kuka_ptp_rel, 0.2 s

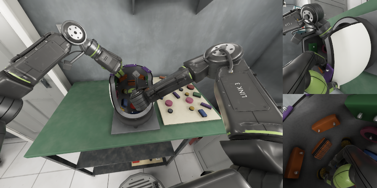R joints 110 24 -122 119 35 -73 -154, 543 -43 134, 67 61 -42, 49 -79 -37, 0, tips 15 36 124, 16 56 125, 6 43 74, -10 40 66, -21 39 59. L joints 94 21 -67 76 104 -79 -92, 555 -3 257, 60 -24 -76, 64 71 28, 15, tips 15 -29 124, 23 -59 125, 7 -59 124, -10 -43 56, -22 -42 51. Torso joints 441. Base. Camera 106 -20 511, 71 -18 -68, -24 -97 0

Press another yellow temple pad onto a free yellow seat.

R: GRIP(0.3)
R: SET_thumb({thumb_x 0.0, thumb_y 2.5, thumb_z 0.0})
R: SET_index({index_x -0.4, index_y -0.8, index_z 0.1})
R: SET_middle({middle_x 0.1, middle_y -0.5, middle_z 0.7})
R: SET_ring({ring_x 0.0, ring_y 0.0, ring_z 0.9})
R: SET_little({little_x 0.8, little_y 0.0, little_z -0.1})
L: GRIP(0.5)
